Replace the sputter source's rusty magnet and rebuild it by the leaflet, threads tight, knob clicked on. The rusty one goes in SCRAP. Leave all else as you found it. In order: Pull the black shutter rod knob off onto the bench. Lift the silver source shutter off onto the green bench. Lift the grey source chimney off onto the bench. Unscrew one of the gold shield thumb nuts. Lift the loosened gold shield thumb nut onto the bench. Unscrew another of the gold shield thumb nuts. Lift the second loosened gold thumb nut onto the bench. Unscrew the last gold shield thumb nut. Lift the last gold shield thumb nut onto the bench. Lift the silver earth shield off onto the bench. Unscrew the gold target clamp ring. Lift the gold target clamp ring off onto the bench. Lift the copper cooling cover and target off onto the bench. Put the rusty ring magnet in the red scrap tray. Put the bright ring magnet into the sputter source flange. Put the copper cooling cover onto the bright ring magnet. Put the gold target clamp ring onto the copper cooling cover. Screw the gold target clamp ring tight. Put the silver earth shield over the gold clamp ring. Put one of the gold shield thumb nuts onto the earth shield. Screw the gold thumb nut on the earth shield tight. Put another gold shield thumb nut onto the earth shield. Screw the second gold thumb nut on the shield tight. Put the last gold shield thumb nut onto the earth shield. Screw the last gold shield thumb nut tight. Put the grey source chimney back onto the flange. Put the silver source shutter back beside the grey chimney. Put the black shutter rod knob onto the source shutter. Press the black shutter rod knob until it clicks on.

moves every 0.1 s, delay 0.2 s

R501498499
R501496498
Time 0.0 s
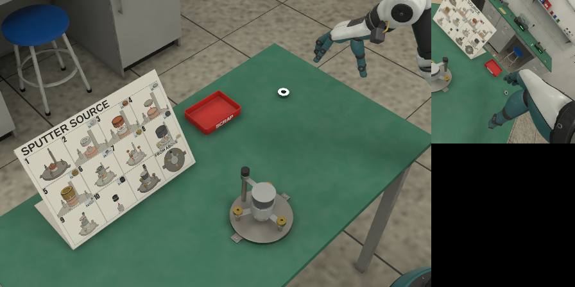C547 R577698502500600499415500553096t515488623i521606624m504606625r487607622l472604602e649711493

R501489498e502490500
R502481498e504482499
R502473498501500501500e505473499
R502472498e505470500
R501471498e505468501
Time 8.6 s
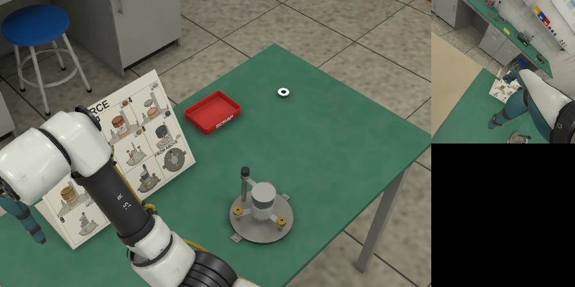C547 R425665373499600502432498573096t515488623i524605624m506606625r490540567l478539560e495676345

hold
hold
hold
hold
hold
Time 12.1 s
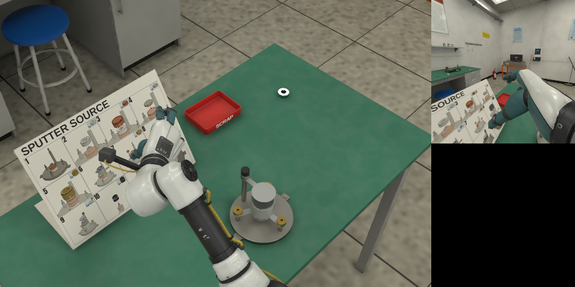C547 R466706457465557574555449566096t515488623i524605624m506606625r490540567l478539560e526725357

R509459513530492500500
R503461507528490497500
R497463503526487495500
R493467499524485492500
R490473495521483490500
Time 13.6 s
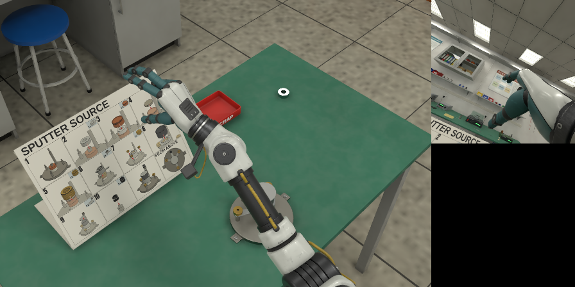C547 R461687461417527548478404516096t515488623i524605624m506606625r490540567l478539560e548726372

R520535504490496476500
R525535505488498477500
R530533505487501477500
R533530505487503478500
R535528505488504479500
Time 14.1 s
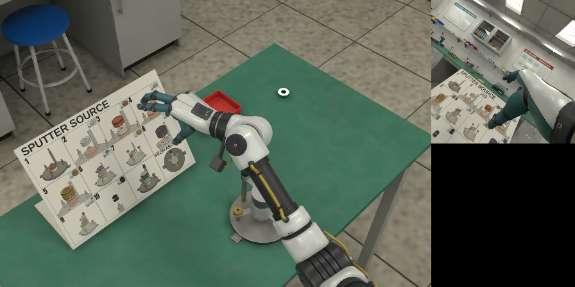C547 R472709463434567533439426528096t515488623i524605624m506606625r490540567l478539560e554724376

R536524504488506481500
R538521503488507482500
R538518502488508483500
R537515501489509484500
R534512500490509486500
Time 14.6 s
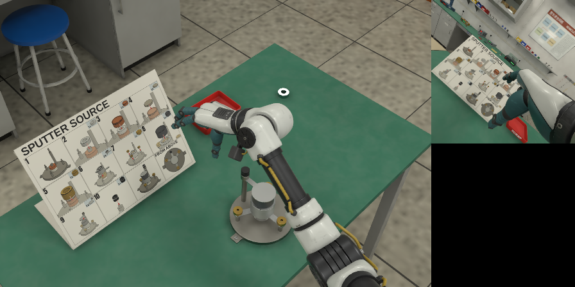C547 R490723465461590521423456546096t515488623i524605624m506606625r490540567l478539560e559722379

R533510499491509487500
R530507498492508489500
R526506498493508490500
R523504498494507492500
R519502498495506493500
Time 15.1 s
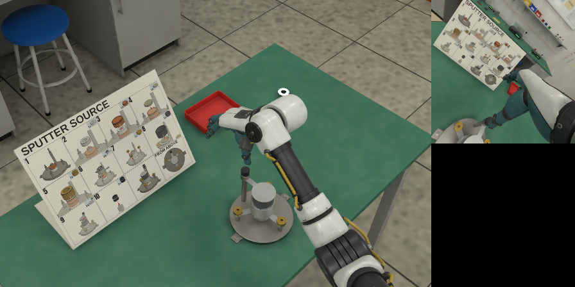C547 R510731466489599507425487565096t515488623i524605624m506606625r490540567l478539560e563720381

R516501497496505494500
R511500497497504496500
R507499498
R503498498500501499500
R501498498500500499500
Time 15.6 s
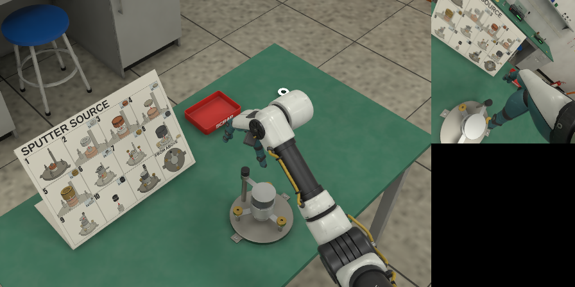C547 R519733465499600500431499573096t515488623i524605624m506606625r490540567l478539560e564719382

hold
hold
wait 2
R499497498
R499496497
hold
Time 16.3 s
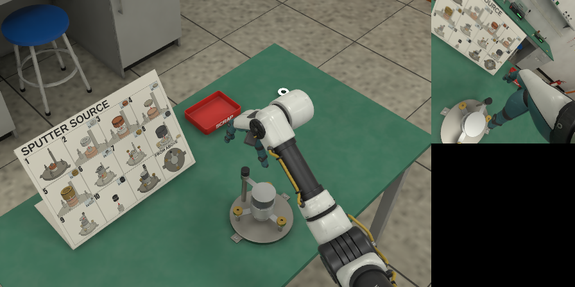C547 R520733465500600500431500573096t515488623i524605624m506606625r490540567l478539560e565719382

hold
hold
R501505499t500508501i500489501m500492500
R501512499t500512501i500485501m500488500
R500517498t500514501i500487500m500488500
R500517498t500512500i500489500m500488500
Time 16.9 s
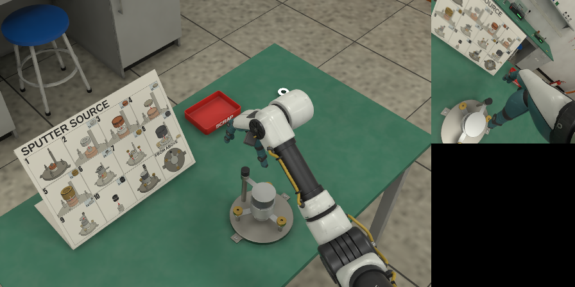C547 R520733465500600500431500573096t515490624i524602625m506604625r490540567l478539560e565719382

R500516499t500512500i500488500m500488500
R500513499t500512500i500488500m500488500
R499507498t500512500i500488500m500488500
R500502498t500510500i500495500m500488500
Rt500509500i500495500m500495500
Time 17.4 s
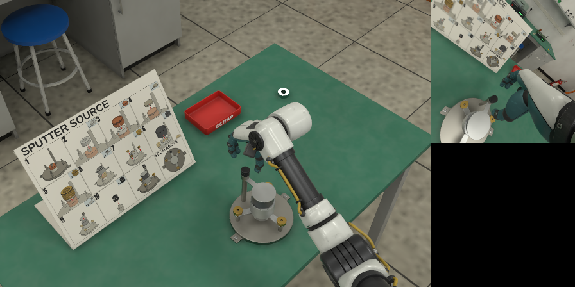C547 R520742465500600500431500573055t515511624i524579625m506583625r490540567l478539560e566722380

Rt500502500i500496500m500495500
Rt500503500i500497500
Rt501508498i500496499m500494498r500500499l501500499
Rt500502500i500499500m500499500l501500500
Ri500501500
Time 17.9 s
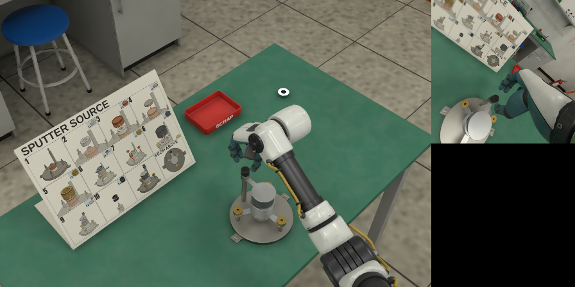C547 R520743465500600500431500573034t515522625i524570625m506572625r490540567l478539560e566723379

hold
Ri500501500
hold
R500504499
R499510499
R499515498
R500515498t500505500i500496500m500495500
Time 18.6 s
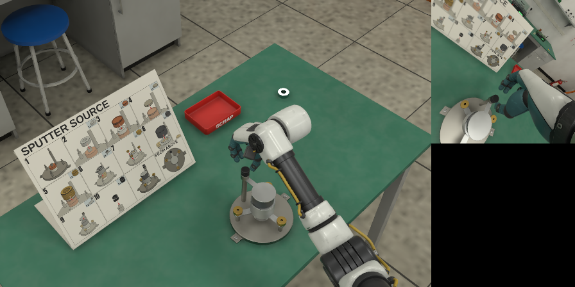C547 R520744465500600500431500573031t515524624i524570625m506570625r490540566l479539560e566723379

R500513499
R500510499t500505500i500495500m500495500
R500505498t500505500i500495500m500495500
Rt500504500i500495500m500495500
Rt500502500i500495500m500495500
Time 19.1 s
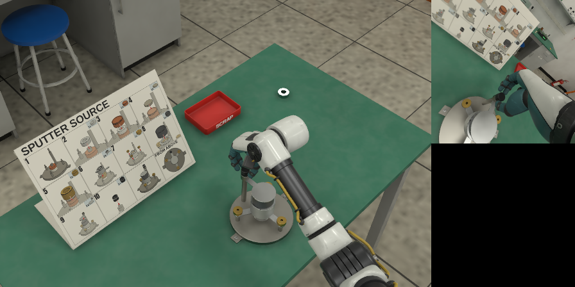C547 R520751465500600500431500573023t515528625i524566625m506565625r490540566l479539560e566725377

R500498499t500499500i500495500m500500499
Rt500507498i499498499m500496498
Rt502519494i498493497m500491496r500501498l500500498
Rt503528490i498489496m499487495r500500497l500500497
Rt502526490r500500497
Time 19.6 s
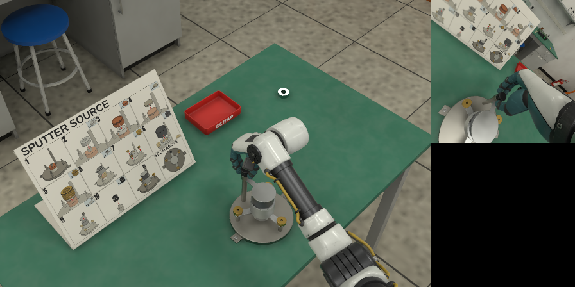C547 R520753465500600500431500573016t515530625i524561626m506562625r490540566l479539560e566725377

Ri498489496r500500497l501501497
Rt501520493i498491497m500490496r500500497
Rt501523491i498489496m500488495r500500497l501501498
Rt501526489i498488495m500487494r500500497l500500498
Rt501523491i499489496m500489495l500500498
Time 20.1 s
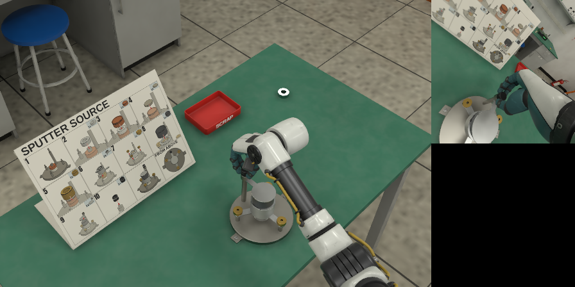C547 R520753465500600500431500573012t516533624i523560625m505561625r490540561l479540555e566725377

Rt501526489i498488495m500487494r500501498l500500498
Rt501529488i498487495m500486493l500501498
Rr499501498
R500497499r499501499
R500494499l500501499
R500490499
R500487499r500502499
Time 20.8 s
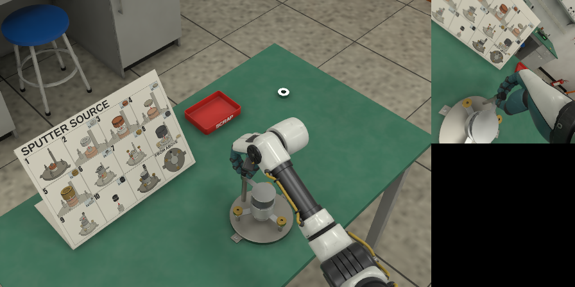C547 R520753465500600500431500573012t516533624i524560625m506561625r490541557l479541551e566725377

R500486498
R500492498
Rt501521492i498492497m499488495
Rt501520492m499489495
hold
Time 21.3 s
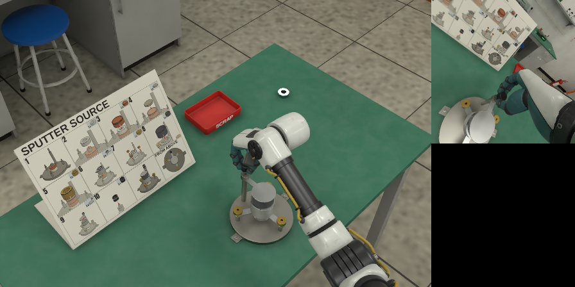C547 R520749465500600500431500573012t514533624i524560625m506561625r490543556l478542551e566724378

R500497498t502519493i499493497
R501491498t502517495i499494498m500490496
R505486500t502515495m500491496
R518497503t501514496i500495499
R531512506m500492497
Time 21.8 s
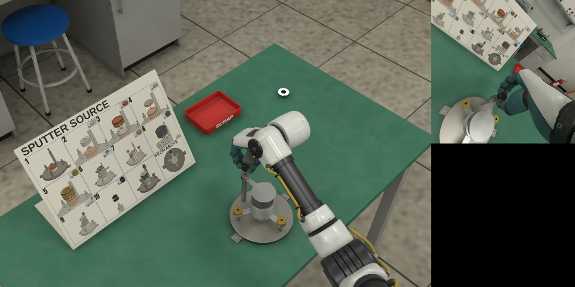C547 R520747465500600500431500573013t514533624i523560625m506562626r490543556l478542551e566724378

R540523508
R542524509t501513496i499496499
R543525509
R543525509
R542525509
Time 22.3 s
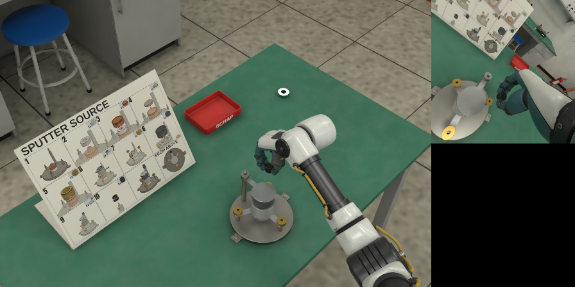C547 R538756469500600500431500572013t514532624i524560625m507562626r490543556l478542551e579723379

R542526509t502512497
R535530507t502514496i499495498
R527534505t502516495i499494498m499491496
R514534502t502517494m499490495
R504529499i499493498m499490496
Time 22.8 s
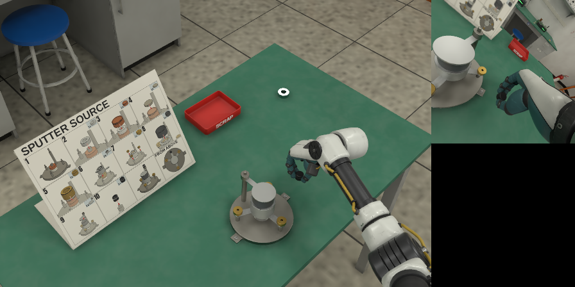C547 R559772475500600500431500573013t515532624i524560625m507562626r490543556l478542551e589720379

R500520498
R499511498
R500504498t501511497i499496499m500492497
hold
hold
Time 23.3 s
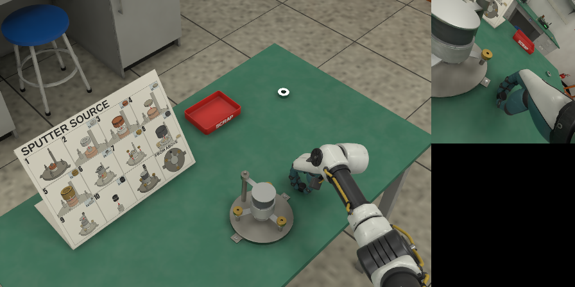C547 R561784475500600500431500573013t515533624i524560625m506562626r490543556l478542551e584720381

Ri499495498
Rt501509498i499496499m500494498
Rt500503499i500499499m500498499
R500497497t500499500i500502500m500501500
Rt500497500i500504500m500503500
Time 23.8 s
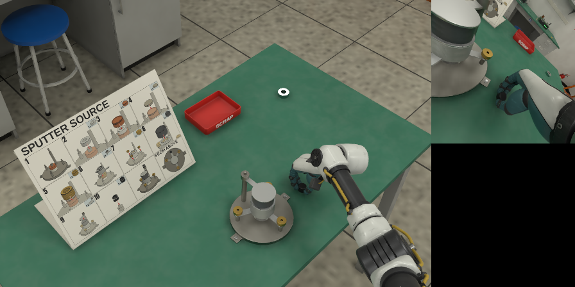C547 R561784476500600500431500573014t515532625i524560625m507562626r490543556l478542551e583720381

R500497498t500496500i500505501m500505500
Rt500492499i500508500m500509499r500498503l500498504
Rt500495500i500506500m500506500r500497504l500499503
Rm500502500r500498506l500498505
R500495498
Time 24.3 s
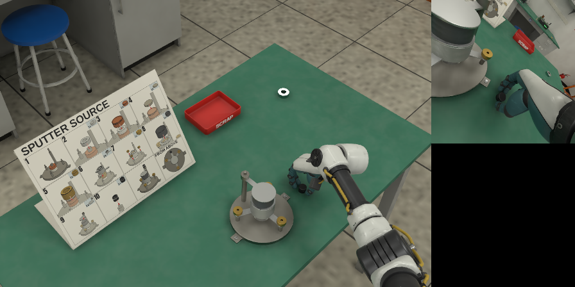C547 R561784476500600500431500573029t515525624i524568625m507570625r490542558l478540553e583720381

R500487498l500500502
R500476497r500500502l501500502
R495465496r500500502
R487459494r500500502
R473460491r500500502l500500502
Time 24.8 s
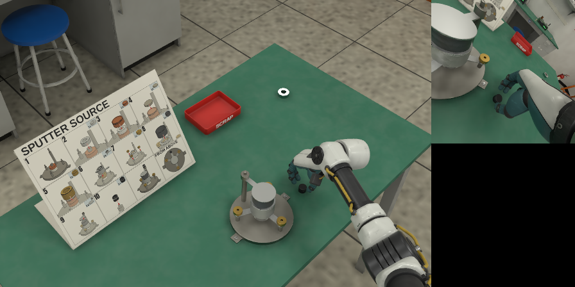C547 R561778475500600500431500573031t515524625i524570625m507570625r490540563l478539557e586720380

R461464489
R454468487
R454468488
R454467488
R454467487
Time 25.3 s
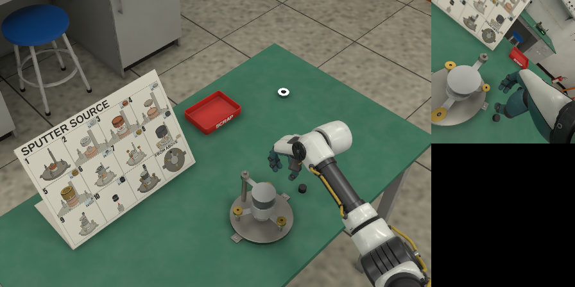C547 R544760471500600500431500573031t515524625i524570625m507570625r490540566l478539560e586723379

R456470487
R460475488
R474495492
R488515496t500506500i499495500m500495500
R498524498
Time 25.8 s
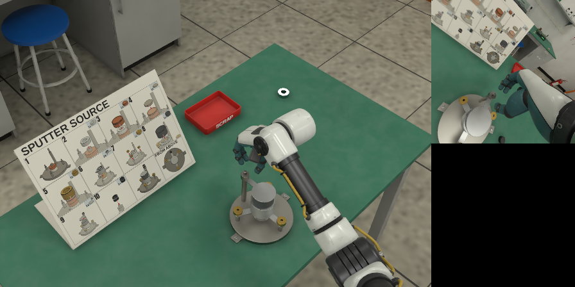C547 R521746465500600500431500573031t515524625i524570625m507570625r490540566l478539560e569723379

R500519498t500506500i500495500m500495500
R500509498t500505500i500495500m500495500
Rt500505500i500495500m500495500
Rt500500499i500494500m500494500
Rt500502499i500499499m500498499
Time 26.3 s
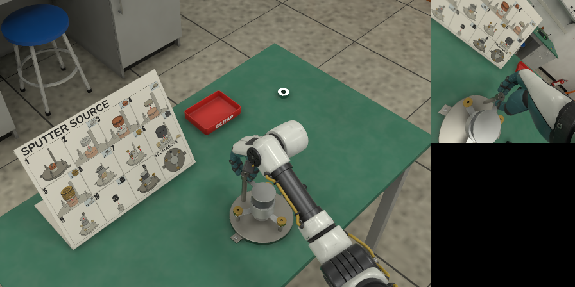C547 R520755465500600500431500573017t515531625i524563626m507563626r490540566l478539560e566726377

Rt501511497i499497499m499496498r500500499l501500499
Rt502520494i499494497m499493496r500500497l501500497
Rt502524492i498490497m499490496
Rm500489495r500500497l501500497
Rt501518494i499492497m500490496r500500497
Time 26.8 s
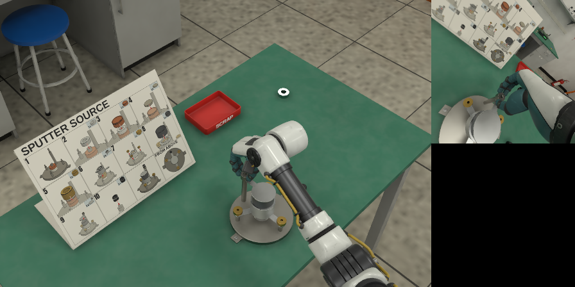C547 R520755465500600500431500573013t516533624i524561625m506562625r490540564l479539558e566726376

Rt501514496i499493498m500492497l500500498
Rt501515495r500500497l500500498
Ri499494498l500500498
R500496499r500501497l500501498
R500489499
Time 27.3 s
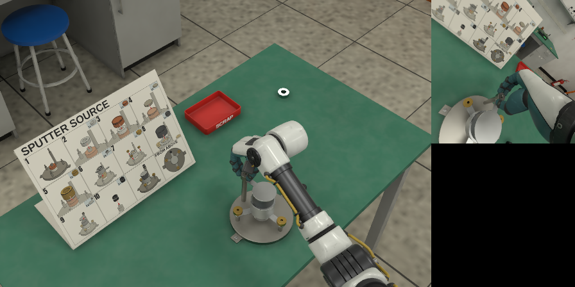C547 R520755465500600500431500573013t516533624i524561625m506562626r490540560l479539554e566726376

R500481499
R500475498r500501499l500501499
R500473497500501500500t501516495i499493498m499491496
R498479490500502500500t500515495i499494498m500492496r499501499l500501499
R497489481500503500500t501516495i499493498m500491496r499501499
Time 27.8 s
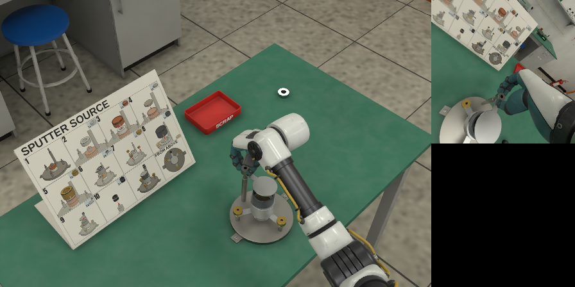C547 R520748465500600500431500573013t515533624i524560625m506562626r490541557l478541552e566725378

R495508468500505500500t501518494
R493524459500507500500t501520492i498491497m499489495r500501499
R491533454500508500500t502521492
R491533454500508500500
R492534454499507500500
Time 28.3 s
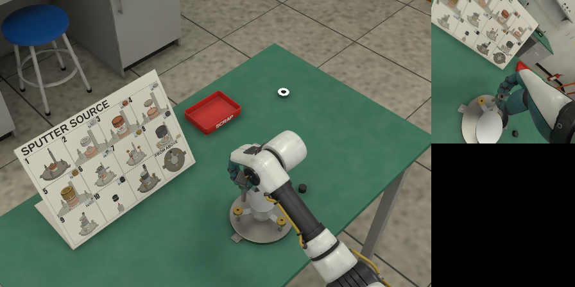C547 R517751451500600500438499579013t515533624i524560625m506562625r490543556l478542551e569733371

R492534455499507500500
R492533456500508500500
R492533458500507499500
R495533470500505499500
R497532484
